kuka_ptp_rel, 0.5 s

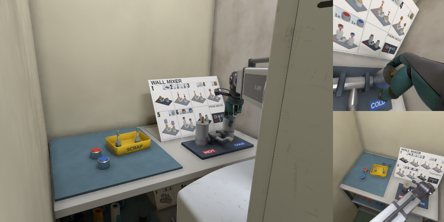R joints 28 84 90 -3 -48 5, 648 -314 103, -1 0 -100, 85 -52 -1, 68, tips 15 6 122, 24 89 123, 6 89 123, -8 31 78, -18 33 70. Torso joints 699. Base. Camera -147 353 433, 88 -39 -28, -40 -92 2

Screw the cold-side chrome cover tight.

PTP_REL {A1 7.05, A2 0.44, A3 53.0, A4 31.59, A5 -18.59, A6 -62.45}
GRIP(55.9)
SET_thumb({thumb_x 0.2, thumb_y 5.6, thumb_z -0.1})
SET_index({index_x 0.0, index_y -7.4, index_z 0.1})
SET_middle({middle_x 0.0, middle_y -8.8, middle_z 0.0})
